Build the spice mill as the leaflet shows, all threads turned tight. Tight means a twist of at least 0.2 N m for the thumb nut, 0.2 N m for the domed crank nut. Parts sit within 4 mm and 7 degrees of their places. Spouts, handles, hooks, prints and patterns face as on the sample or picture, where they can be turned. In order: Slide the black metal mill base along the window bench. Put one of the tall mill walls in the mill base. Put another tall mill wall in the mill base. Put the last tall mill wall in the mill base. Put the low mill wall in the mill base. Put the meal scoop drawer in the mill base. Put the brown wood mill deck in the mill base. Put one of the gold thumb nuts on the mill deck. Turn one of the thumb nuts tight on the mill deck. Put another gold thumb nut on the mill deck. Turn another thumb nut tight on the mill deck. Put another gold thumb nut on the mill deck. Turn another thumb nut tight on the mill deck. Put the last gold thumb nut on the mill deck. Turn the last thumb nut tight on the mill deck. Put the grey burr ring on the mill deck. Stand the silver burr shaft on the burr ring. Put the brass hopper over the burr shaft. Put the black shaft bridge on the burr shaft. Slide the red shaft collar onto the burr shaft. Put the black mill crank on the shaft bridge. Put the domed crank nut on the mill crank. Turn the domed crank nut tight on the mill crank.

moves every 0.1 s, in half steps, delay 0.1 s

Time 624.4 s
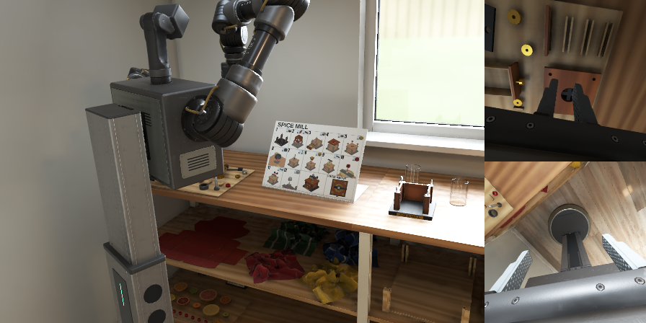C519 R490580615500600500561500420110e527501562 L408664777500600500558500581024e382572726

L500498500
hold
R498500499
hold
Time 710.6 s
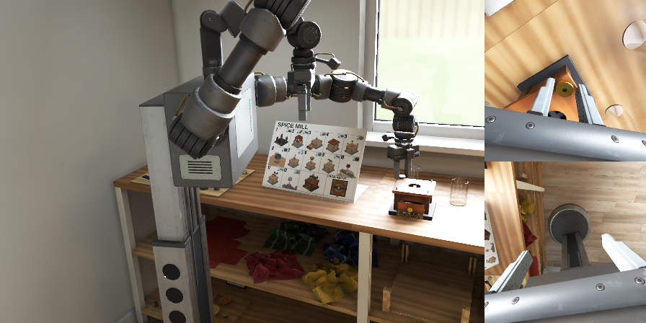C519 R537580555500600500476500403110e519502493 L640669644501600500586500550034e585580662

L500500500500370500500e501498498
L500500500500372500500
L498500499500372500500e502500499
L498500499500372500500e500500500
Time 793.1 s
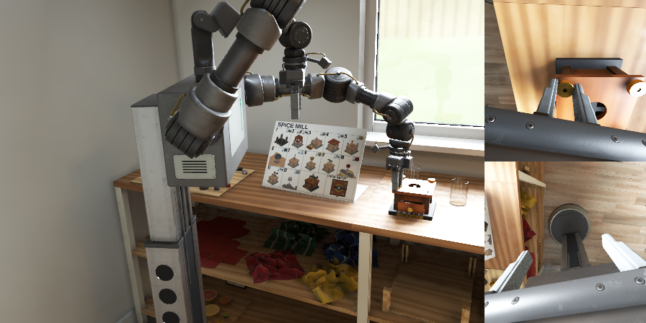C519 R531580561500600500482500402110e517501498 L628669621500600500580500560025e578575648

L500498500500630500500
L500498500500630500500e501492498
L500498500500630500500e501504502
L500498500500630500500
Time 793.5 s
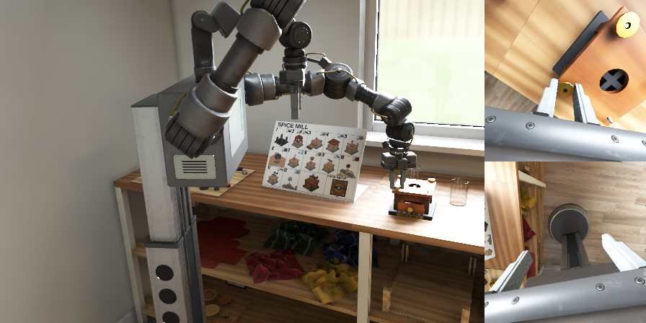C519 R532580561500600500482500402110e517502498 L628669621500600500597500477024e578573648

L500498500500630500500e502500501
L500498500500630500500
L500498500500630500500e500502500
L500498500500630500500e500502500
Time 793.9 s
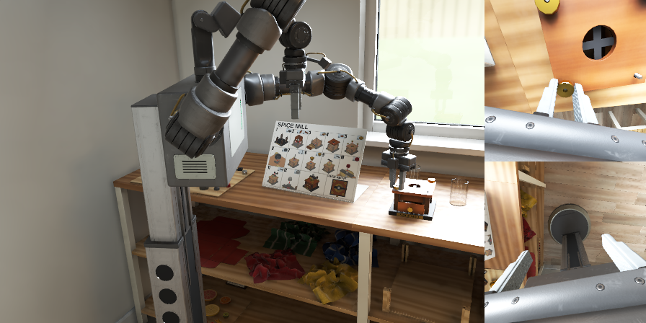C519 R532580561500600500482500402110e517501498 L628669621500600500545500411024e578573648

L500498500500630500500e501504502
L500498500500632500500e500500500
L500498500500630500500e500498500
L500498500500630500500e501500502
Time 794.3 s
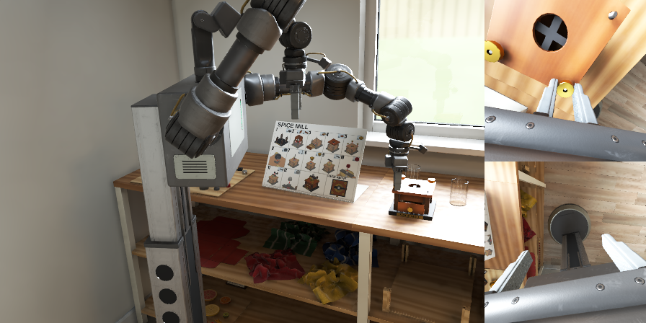C519 R532580561500600500482500402110e517502498 L628669621500600500460500408024e578573648

L500498500500630500500
L500498500500632500500e500496500
L500498500499630502500e502500499
L500498500499630502500e502502501
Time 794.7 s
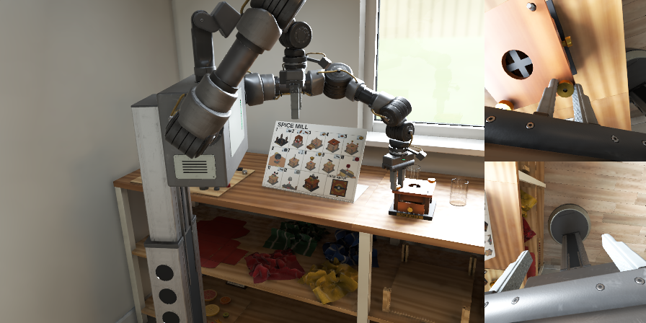C519 R532580561500600500482500402110e517502498 L628669621500600500404500472024e578573648

L500498500499630502500
L500498500500630500500
L500498500500604500500
L500498500500556500500
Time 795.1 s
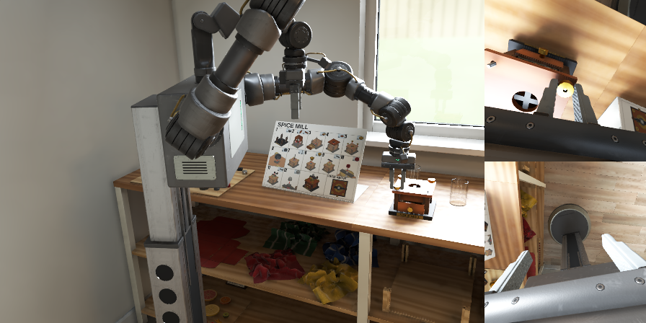C519 R532580561500600500482500402110e517502498 L628669621500600500417500556024e578570646

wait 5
L500496500
hold
hold
L500496500500500500510
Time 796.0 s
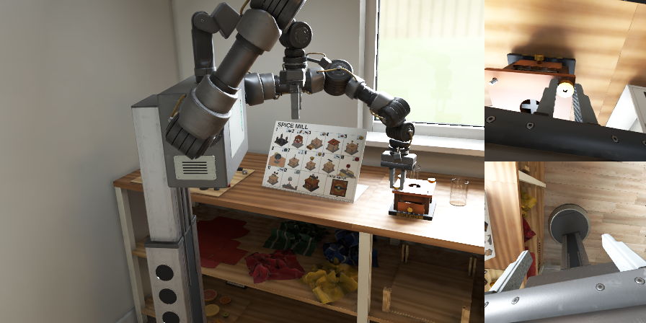C519 R532580561500600500482500402110e517502498 L628669621500600500419500559024e578569646

hold
hold
hold
hold
hold
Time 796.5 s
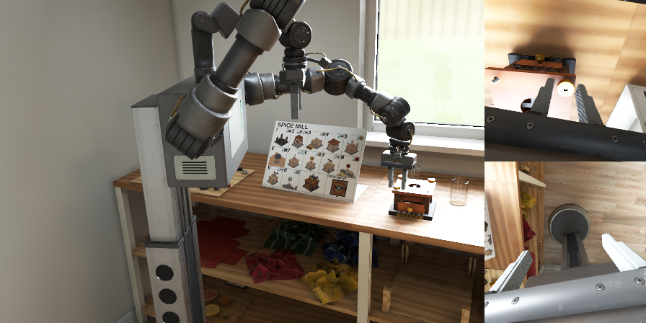C519 R531580561500600500482500402110e517502498 L628668621500600500419500559034e578569646

L500500500500476500500
L500500500500432500500
L499500502500398500500
L498500501500382500500
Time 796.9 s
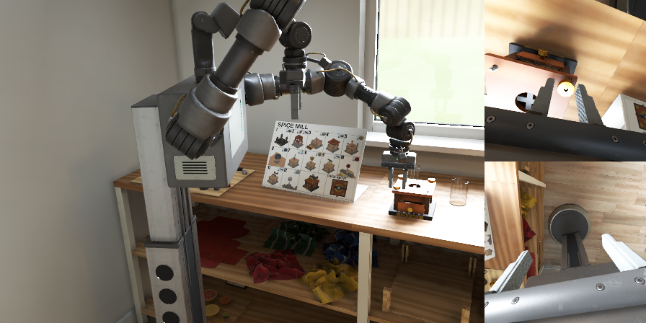C519 R531580561500600500482500402110e517502498 L628669621500600500403500525034e578571647

L500500500500378500500
L500500500500378500500
L500500500500380500500
L498500499500380500500
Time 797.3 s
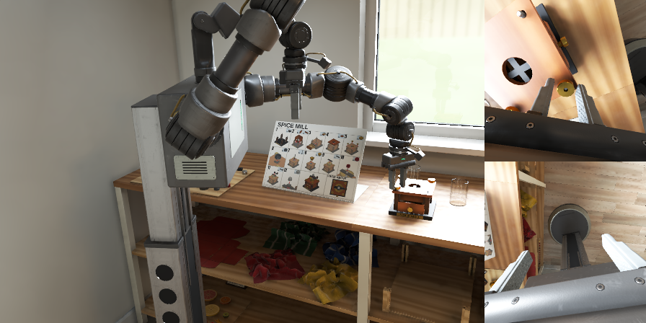C519 R532580561500600500482500402110e517502498 L628669621500600500416500446034e578576649

L498500499500380500500
L500500500500378500500e502514501
L500500500502378501500e498502493
L500500500502380501500e500494492
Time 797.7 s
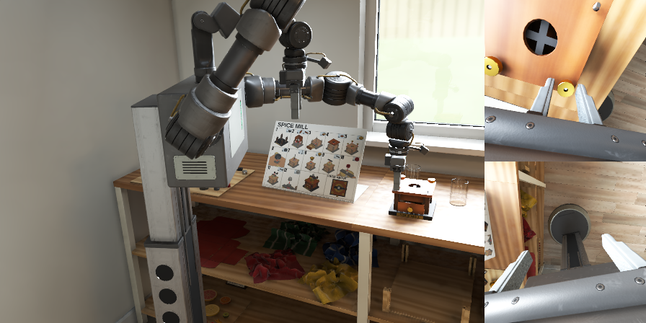C519 R532580561500600500482500402110e517502498 L628669621500600500481500402034e578579650

L499500498500380500500
L501498498500380500500e498502499
L500500500500380500500e498502499
L500498500500380500500e500496500
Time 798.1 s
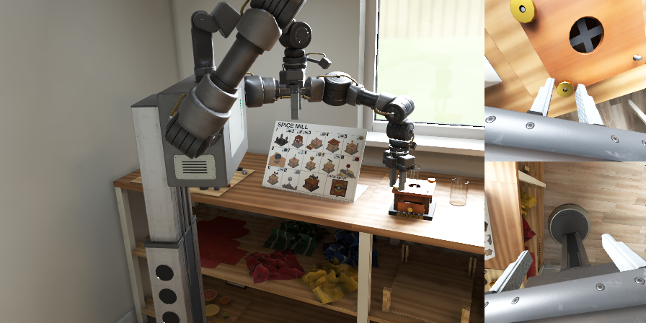C519 R532580561500600500482500402110e517502498 L628669621500600500558500419034e578579649

L498500501500378500500e499496504
L498500499500380500500e499498502
L500498500500380500500e502500501
L500498500500378500500e502502501
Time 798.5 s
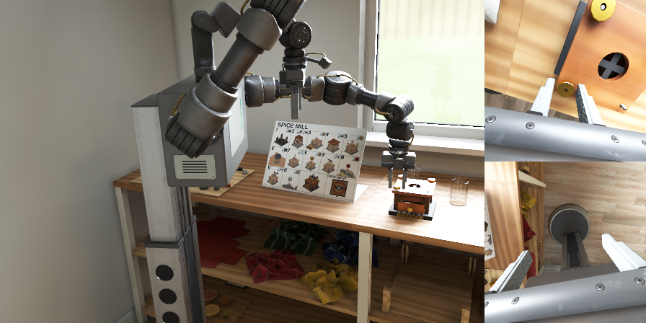C519 R531580561500600500482500402110e517501498 L628668621500600500599500487034e578579650

L500500500500380500500e500500500
L500500500500380500500e502498499
L500500500500380500500
L500500500500380500500e500500500
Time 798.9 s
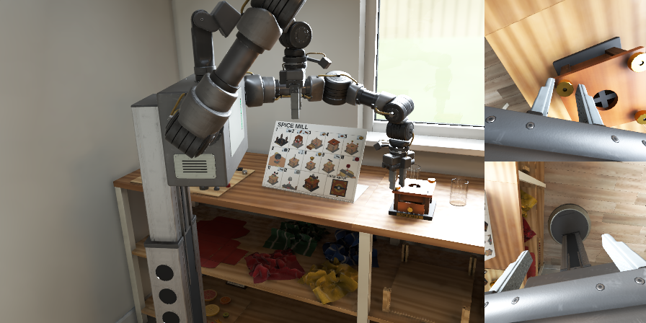C519 R531580561500600500482500402110e517501498 L628669621500600500571500571034e578579650

L500500500500378500500e502498499
L500498500500380500500e502496499
L498500499500402500500e500496500
L498500499500448500500
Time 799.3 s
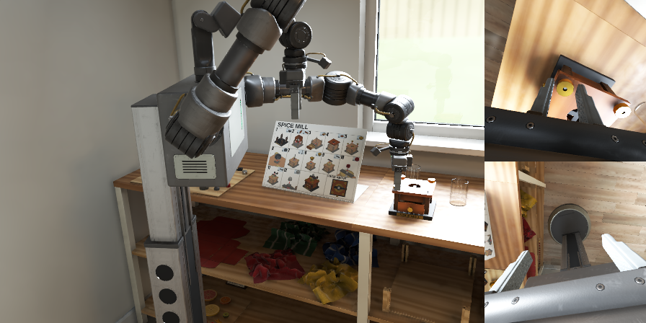C519 R532580561500600500482500402110e517501498 L628669621500600500512500599034e578579650

L500500500500482500500
hold
hold
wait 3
L498500499
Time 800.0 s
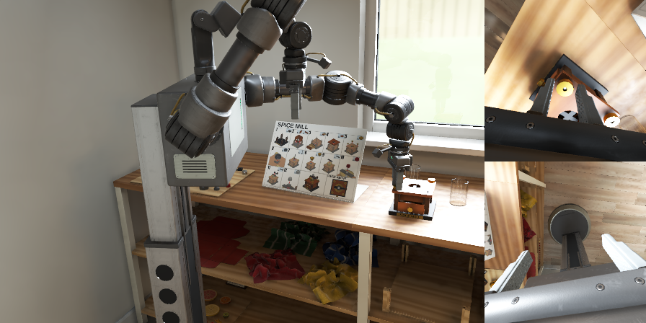C519 R532580561500600500482500402110e517501498 L628669621500600500504500600034e578579649

hold
hold
L500500500
hold
L500500500500500500466
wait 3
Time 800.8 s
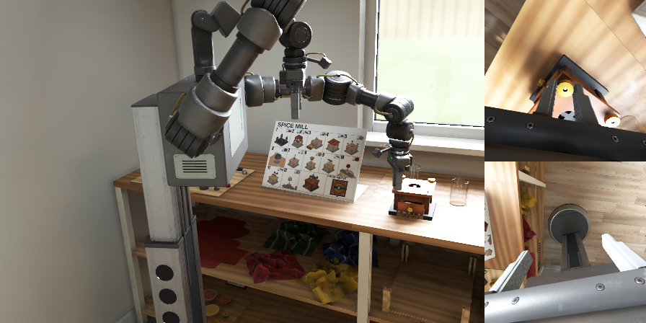C519 R532580561500600500482500402110e517501498 L628669621500600500504500600025e578579649

L500500500500508500500
L500500500500546500500
L500500500500588500500
L500500500500614500500
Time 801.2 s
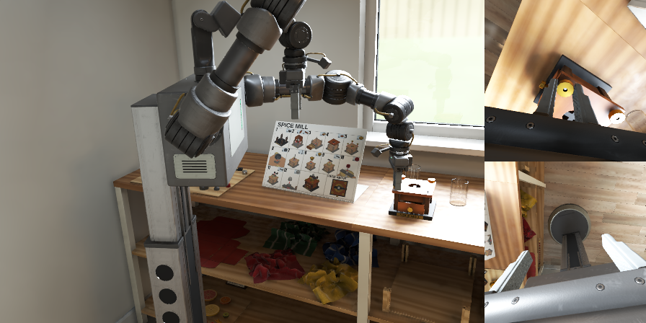C519 R531580561500600500482500402110e517501498 L628669621500600500532500595025e578578649

L500500500500620500500
L500500500500620500500
L500500500500620500500
L500500500500622500500e499488496
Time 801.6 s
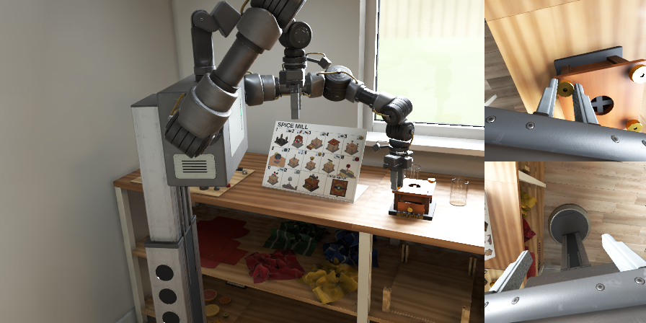C519 R531580561500600500482500402110e517501498 L628669621500600500591500542025e578574648

L500500500500622500500e502496501
L500500500500620500500
L500500500500622500500e501496498
L500500500500620500500e499502498
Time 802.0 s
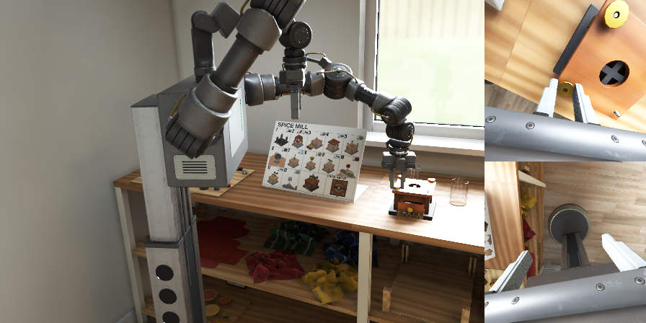C519 R531580561500600500482500402110e517502498 L628669621500600500593500462025e578572648

L500500500500620500500e500504500
L500500500500622500500e500504500
L500500500500622500500e500504500
L500500500500622500500
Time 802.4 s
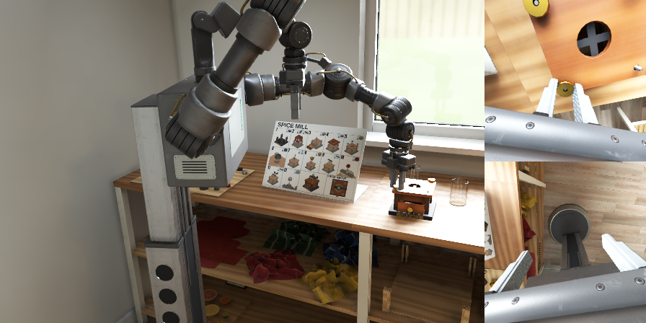C519 R531580561500600500482500402110e517502498 L628669621500600500536500407025e578573648

L500500500500620500500e502498501
L500500500500622500500e500502500
L500500500500622500500
L500500500500622500500e502498501
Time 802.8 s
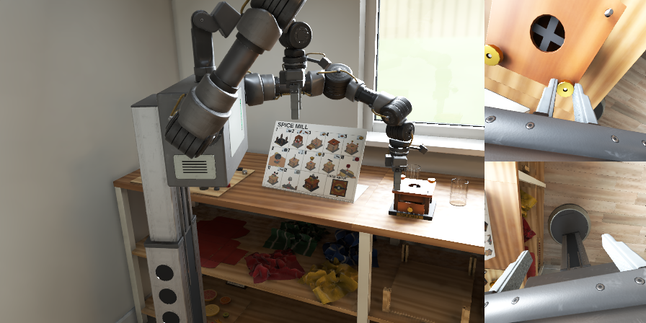C519 R531580561500600500482500402110e517502498 L628669621500600500457500410025e578573648

L500500500500622500500e501504502
L500500500500620500500e499504502
L500500500500622500500e500500500
L500500500500620500500e500500500
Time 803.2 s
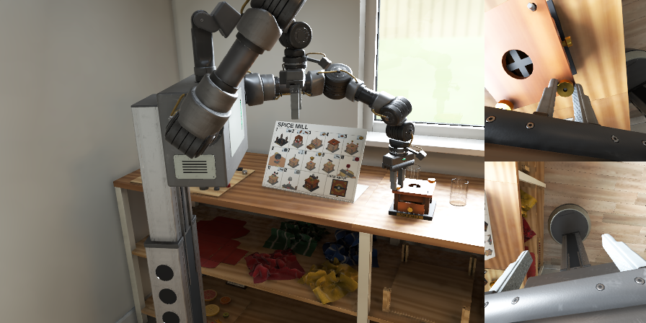C519 R531580561500600500482500402110e517502498 L628669621500600500402500481025e578573648

L500500500500620500500e500498500
L500500500500620500500
L500500500500614500500
L500500500500576500500
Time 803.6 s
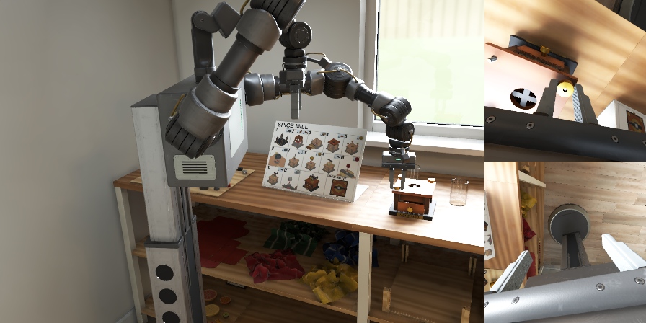C519 R531580561500600500482500402110e517502498 L628669621500600500412500548025e578571647

L500500500500534500500
hold
hold
hold
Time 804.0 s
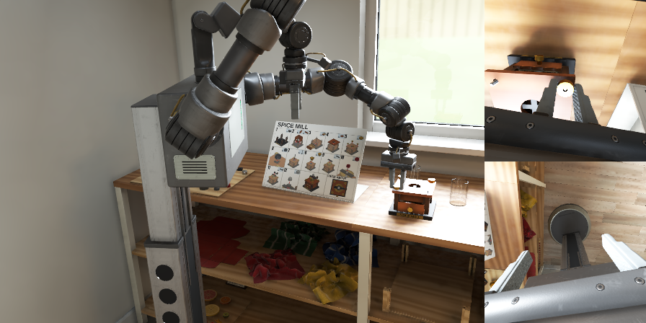C519 R531580561500600500482500402110e517502498 L628669621500600500420500561025e578570647

L500500500500500500510
hold
hold
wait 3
L500500500500476500500
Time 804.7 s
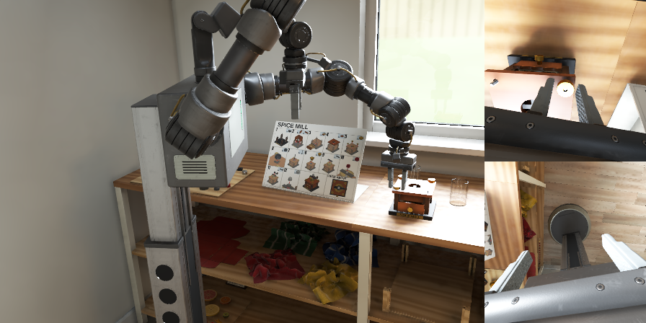C519 R532580561500600500482500402110e517502498 L628669621500600500420500561035e578570647

L500500500500434500500
L500500500500400500500
L500500500500388500500
L500500500500384500500
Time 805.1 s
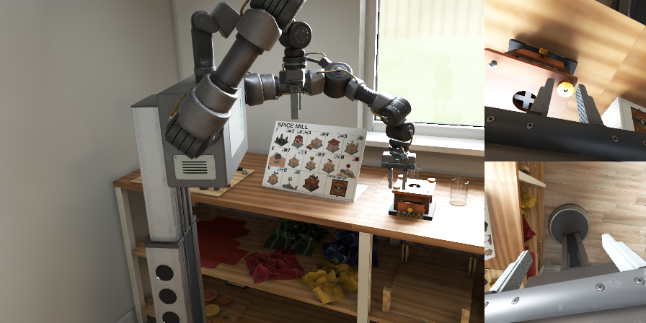C519 R531580561500600500482500402110e517502498 L628669621500600500402500518035e578574648

L500500500500384500500
L498500499500384500500
L498500499500386500500
L500500500500386500500
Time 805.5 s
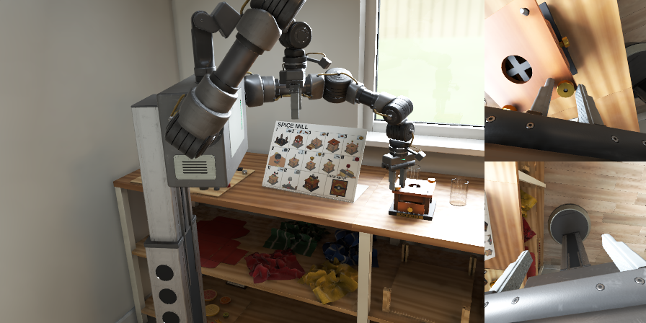C519 R532580561500600500482500402110e517502498 L628669621500600500418500443035e578578649

L500500500500384500500e500508500
L500500500500384500500
L500498500500384500500e500496500
L498500499500384500500
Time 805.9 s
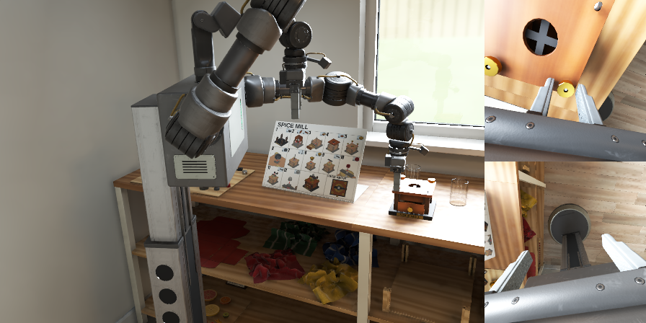C519 R532580561500600500482500402110e517502498 L628669621500600500481500402035e578580650

L500500500500384500500e502494499
L500500500500384500500
L500498500500386500500e502498499
L498500499500384500500e502500501
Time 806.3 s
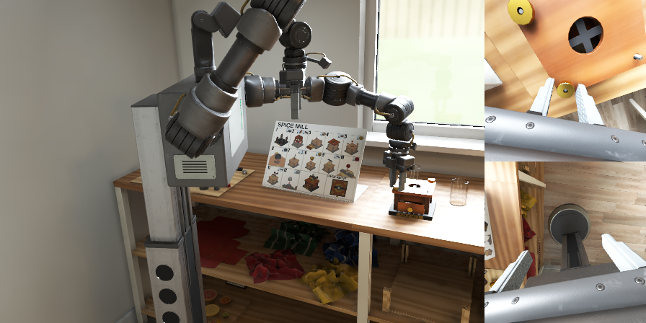C519 R532580561500600500482500402110e517501498 L628669621500600500556500417035e578580650

L500500500500384500500e502498499
L500500500500408500500
L500498500500448500500e502496499
hold
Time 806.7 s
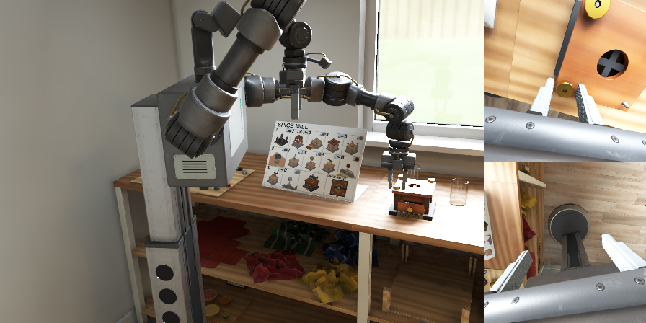C519 R532580561500600500482500402110e517502498 L628669621500600500596500472035e578580650

hold
hold
L500500500500500500465
hold
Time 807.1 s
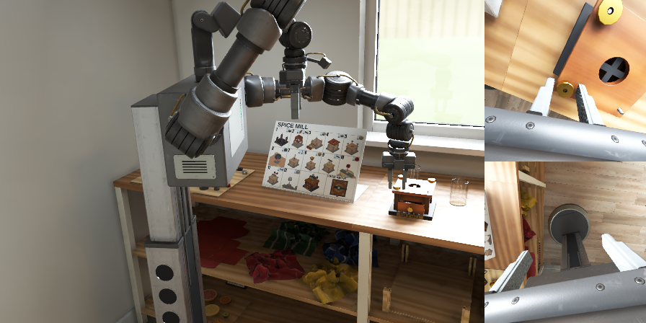C519 R531580561500600500482500402110e517502498 L628669621500600500597500475035e578579650

hold
hold
L501500498500508500500
L501500498500548500500
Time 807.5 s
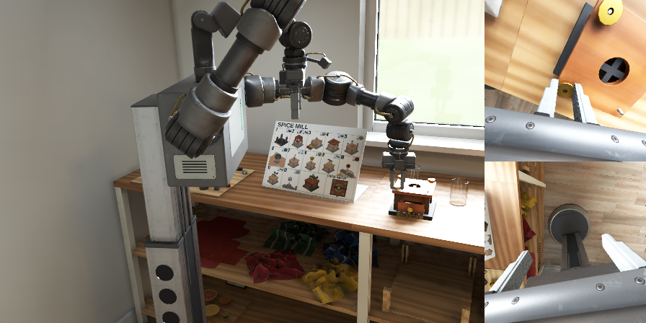C519 R531580561500600500482500402110e517502498 L628669621500600500596500473023e578579649

L501500498500592500500
L501500498500618500500
L500500500500624500500
L498500499500624500500
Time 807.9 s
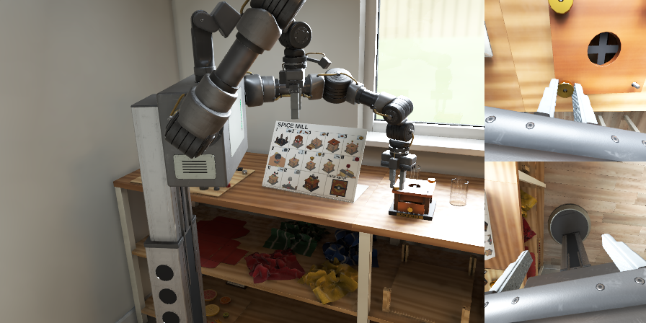C519 R531580561500600500482500402110e517502498 L628669621500600500557500418023e578576648

L498500499500626500500
L498500499500624500500e499490498
L498500499500624500500e500498500
L498500499500624500500e500498500
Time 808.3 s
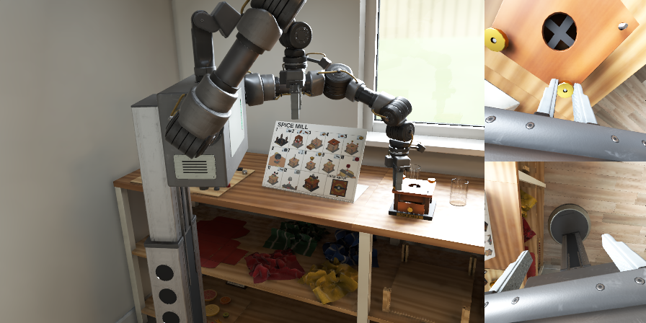C519 R532580561500600500482500402110e517502498 L628669621500600500477500403023e578573648

L498500501500624500500e501500498
Re500498500 L499500502500624500500e500502500
L499500502500620500500e499504502
L499500502500592500500
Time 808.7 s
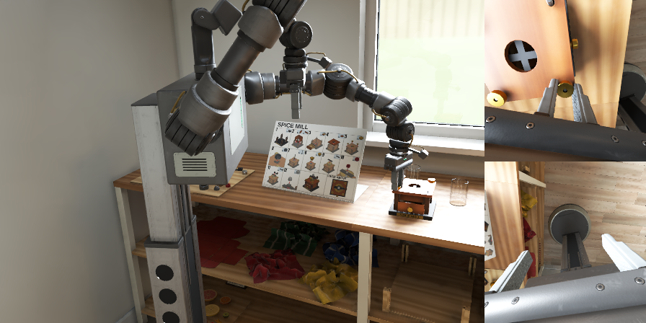C519 R531580561500600500482500402110e517502498 L628669621500600500412500452023e578573648

L499500502500562500500
L499500502500542500500e499502502
L499500502500536500500
L499500502500528500500
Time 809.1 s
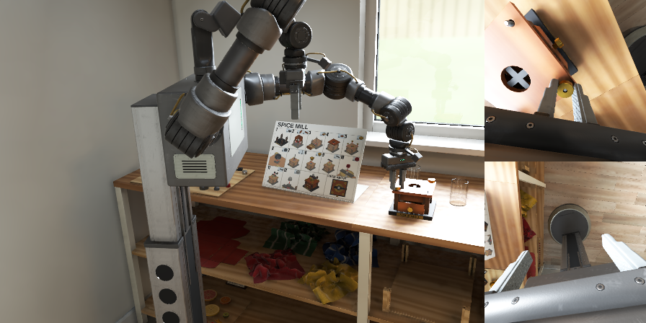C519 R531580561500600500482500402110e517501498 L628669621500600500401500485023e578573648

L499500502500520500500
L500500500500492500500
hold
hold
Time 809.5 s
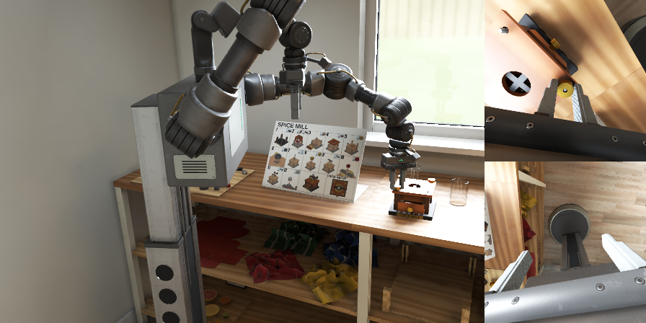C519 R532580561500600500482500402110e517501498 L628669621500600500401500487023e578573648

hold
hold
L500500500500498500515
hold
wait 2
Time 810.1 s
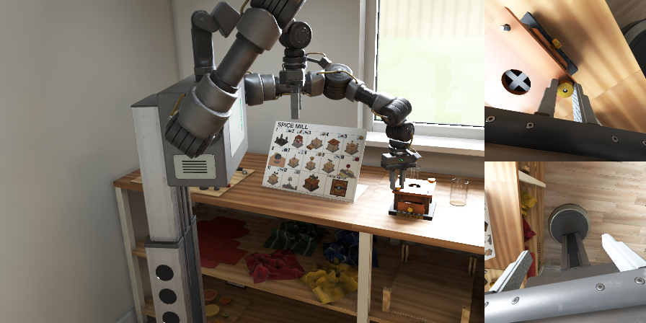C519 R531580561500600500482500402110e517501498 L628669621500600500401500486030e578573648

hold
hold
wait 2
L493474502500496500500
L481452507500488500500
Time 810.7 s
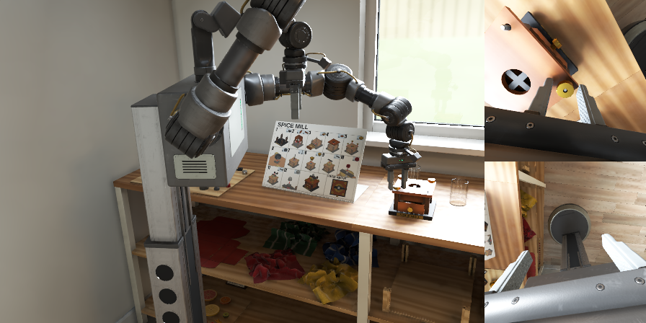C519 R532580561500600500482500402110e517501498 L627668621500600500401500485038e578573649

L446452520500464500500
L410476530500440500500
L387492536500424500500
L383500536500418500500
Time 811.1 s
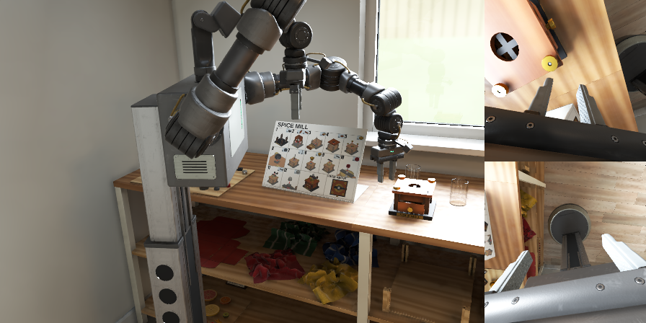C519 R531580561500600500482500402110e517501498 L613662625501600500412501453038e575568666

L382506534499418502500
L392506529499426502500e469508576
L413506520499440502500e475504555
L435504514499456502500e482506532
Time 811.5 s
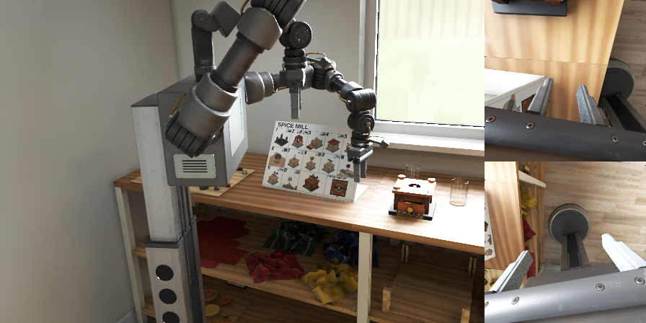C519 R532580561500600500482500402110e517501498 L593662632501600500445500416038e569569682

L464504508501476502500
hold
hold
hold
